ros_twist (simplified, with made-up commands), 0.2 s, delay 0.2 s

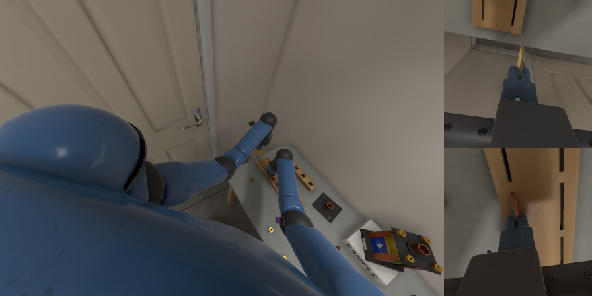R 563 -37 48, 0 0 -100, 85 -53 0, 2. L 625 101 165, 0 0 -100, -85 52 0, 2. Base. Camera 92 36 891, 48 28 -83, 51 -86 0

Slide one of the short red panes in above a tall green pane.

right_twist: {linear: {x: -0.009, y: -0.015, z: 0.127}, angular: {x: 0.00, y: 0.00, z: 0.00}}
right_gripper: {position: 0.000}
left_twist: {linear: {x: -0.010, y: -0.028, z: 0.010}, angular: {x: 0.00, y: 0.00, z: 0.06}}
left_gripper: {position: 0.000}
cmd_vel: {linear: {x: 0.000, y: 0.000}, angular: {z: 0.00}}
